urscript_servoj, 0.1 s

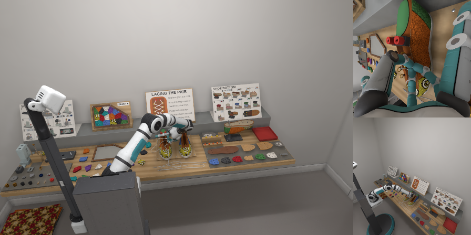R joints 44 53 73 47 72 81, 627 -308 107, 39 60 -70, -70 -30 -64, 2, tips 0 -8 134, 112 -36 130, 6 7 135, -6 8 134, -113 -37 129. Torso joints 693. Base. Camera -833 -279 1203, 85 -6 -53, -10 -99 -5
servoj([0.7731, 0.9210, 1.2792, 0.8210, 1.2640, 1.4215])
rq_move(252)
set_thumb([0.000, -0.008, 0.134])
set_index([0.112, -0.036, 0.130])
set_middle([0.006, 0.007, 0.135])
set_ring([-0.006, 0.008, 0.134])
set_little([-0.113, -0.037, 0.129])
set_torso([0.693])
set_base([0.000, 0.000, 0.0000])

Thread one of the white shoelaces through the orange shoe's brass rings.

rq_move(255)
set_thumb([0.000, -0.005, 0.131])
set_index([0.113, -0.037, 0.129])
set_middle([0.003, 0.004, 0.131])
set_ring([-0.004, 0.005, 0.131])
set_little([-0.112, -0.036, 0.130])
set_base([0.000, 0.000, -0.0003])
